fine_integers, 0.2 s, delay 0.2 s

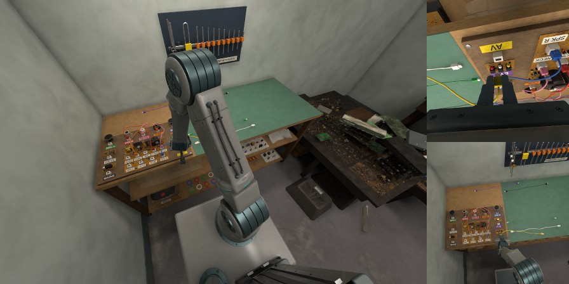R 531 115 86, 59 0 -81, 6 100 4, 13. Base. Camera -6 122 745, 58 -23 -78, -37 -93 0
53133,11452,8583,895,25053,242,1290,0,0,0

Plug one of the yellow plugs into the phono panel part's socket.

53081,11667,6725,-170,24796,211,0,0,0,0
